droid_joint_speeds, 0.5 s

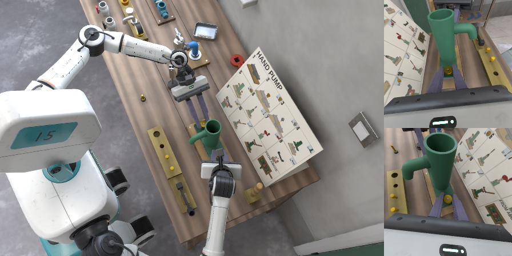R joints 50 48 -49 110 -107 67 -7, 523 -119 83, 36 53 -77, 83 -56 0, 27. L joints 86 32 -99 73 -41 55 -75, 540 14 82, -6 -76 -64, -100 8 1, 27. Torso joints 290. Base. Camera 212 -410 1375, 20 31 -93, 85 -53 1

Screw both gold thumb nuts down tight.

[-0.03, 0.00, -0.02, 0.13, -0.24, 0.01, 0.37, 0.71, -0.03, -0.14, 0.05, -0.27, 0.03, 0.28, -0.22, 0.71, 0.000, 0.000, 0.000, 0.000]
